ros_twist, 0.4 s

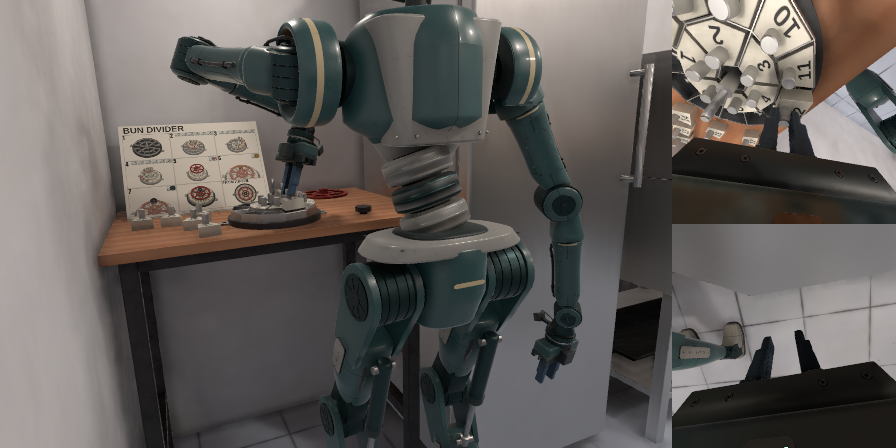R 77 -428 442, 24 2 -97, 7 -100 0, 30. L 363 173 965, -13 33 -93, -93 -37 0, 15. Base. Camera -743 468 1131, 91 -35 -22, -36 -93 -4

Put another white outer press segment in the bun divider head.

right_twist: {linear: {x: 0.000, y: 0.000, z: 0.000}, angular: {x: 0.00, y: 0.00, z: 0.00}}
right_gripper: {position: 0.030}
left_twist: {linear: {x: 0.000, y: 0.000, z: -0.052}, angular: {x: 0.00, y: 0.00, z: 0.00}}
left_gripper: {position: 0.009}
cmd_vel: {linear: {x: 0.000, y: 0.000}, angular: {z: 0.000}}
